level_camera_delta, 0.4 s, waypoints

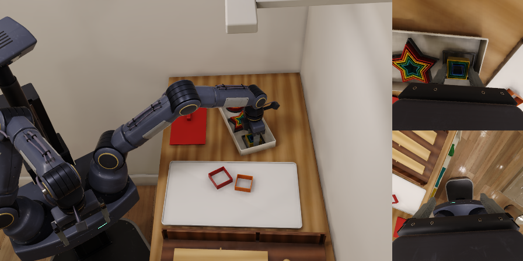R -377 1047 606, 0 100 0, -85 0 -53, 110. L 125 1330 1145, 0 100 0, 27 0 -96, 49. Base. Camera 1358, -6 74 67, 100 8 0

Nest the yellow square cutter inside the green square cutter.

R500500500500500500500 L500500500500501500515 B500500500
